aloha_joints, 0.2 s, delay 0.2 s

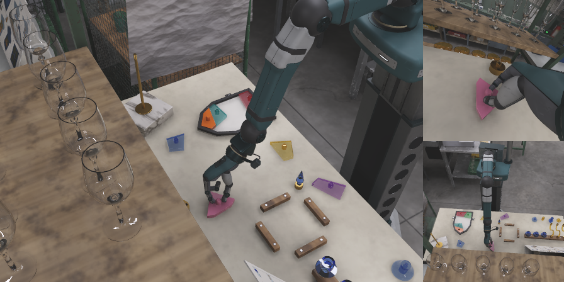R joints -11 80 80 -23 35, 682 153 29, 11 37 -92, 96 -28 0, 9, tips 15 29 124, 16 62 126, 7 43 70. Torso joints 892. Camera 989 911 1151, -24 -64 -73, -93 37 -1
[-0.192, 1.400, 1.396, -0.397, 0.609, 0.09, 0.015, 0.029, 0.124, 0.016, 0.062, 0.126, 0.007, 0.043, 0.070, 0.892]

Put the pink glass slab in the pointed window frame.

[-0.191, 1.400, 1.396, -0.398, 0.608, 0.00, 0.016, 0.042, 0.122, 0.018, 0.048, 0.122, 0.007, 0.044, 0.071, 0.892]
